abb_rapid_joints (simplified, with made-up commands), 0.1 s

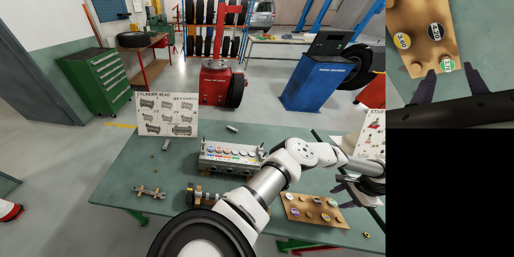R joints 37 91 105 55 81 79 -2, 533 -596 863, 1 2 -100, 100 0 1, 50. Torso joints 681. Base. Camera 251 11 1477, 71 10 -69, 14 -99 0
MoveAbsJ [37.3,90.5,104.9,55.3,81.5,78.9,-1.7], v10, fine, tool0;
g_MoveTo 49.7;
Set_torso [681.0];
Set_base [0.0,0.0,0.0];

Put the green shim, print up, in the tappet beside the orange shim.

MoveAbsJ [37.4,90.5,104.9,55.1,81.7,78.7,-1.6], v20, fine, tool0;
